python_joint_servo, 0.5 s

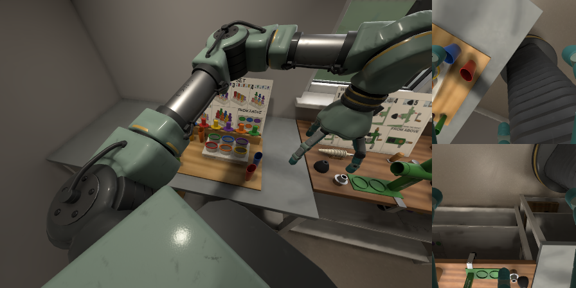R joints -1 126 -4 126 -83 78 97, 318 -412 257, 0 0 -100, 0 100 0, 142, tips 0 -82 147, 71 41 147, -71 41 147. L joints 107 14 -86 96 -113 118 -46, 453 8 287, 0 0 -100, 2 -100 0, 140, tips 0 78 147, 68 -39 147, -68 -39 147. Torso joints 357. Base. Head 41 47. Camera 85 50 591, 51 45 -73, 66 -75 0
right.servo_j([-0.018, 2.205, -0.069, 2.198, -1.456, 1.357, 1.689])
right.gripper.move(0.142)
right.move_thumb(0.000, -0.082, 0.147)
right.move_index(0.071, 0.041, 0.147)
right.move_middle(-0.071, 0.041, 0.147)
left.servo_j([1.864, 0.252, -1.508, 1.669, -1.972, 2.064, -0.809])
left.gripper.move(0.140)
left.move_thumb(0.000, 0.078, 0.147)
left.move_index(0.068, -0.039, 0.147)
left.move_middle(-0.068, -0.039, 0.147)
torso.move(0.357)
base.move(0.000, 0.000, 0.000)
head.move(0.720, 0.824)

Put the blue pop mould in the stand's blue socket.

left.servo_j([1.813, 0.329, -1.517, 1.713, -2.014, 2.055, -0.637])
left.gripper.move(0.102)
left.move_thumb(0.000, 0.063, 0.147)
left.move_index(0.048, -0.028, 0.147)
left.move_middle(-0.048, -0.028, 0.147)
